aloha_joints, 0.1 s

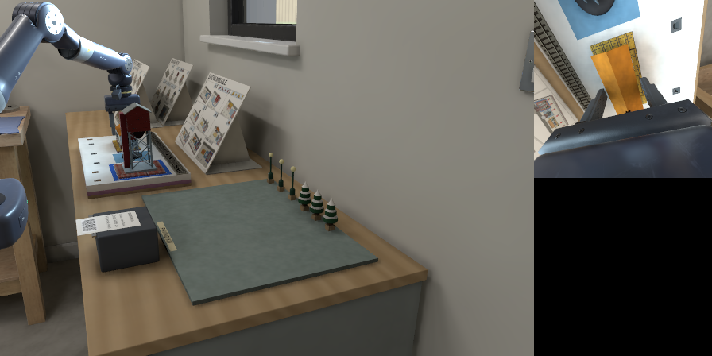R joints -48 58 48 0 73 -43, 470 453 92, 0 1 -100, -100 0 0, 63. Torso joints 512. Base. Camera 303 -1121 452, 39 86 -33, 91 -40 1
[-0.832, 1.021, 0.846, 0.006, 1.266, -0.744, 0.58, 0.512, 0.000, 0.000, 0.000]

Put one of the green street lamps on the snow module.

[-0.817, 0.978, 0.822, 0.007, 1.328, -0.754, 0.58, 0.512, 0.000, 0.000, 0.000]
